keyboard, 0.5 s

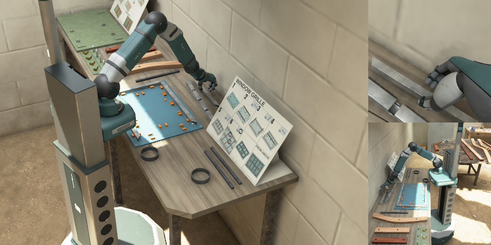R 113 1405 2163, -10 97 22, 91 0 40, 30, tips 15 24 125, 21 69 125, 4 70 126. Base. Camera 1431, 0 60 80, 100 0 0

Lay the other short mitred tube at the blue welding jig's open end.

> f13
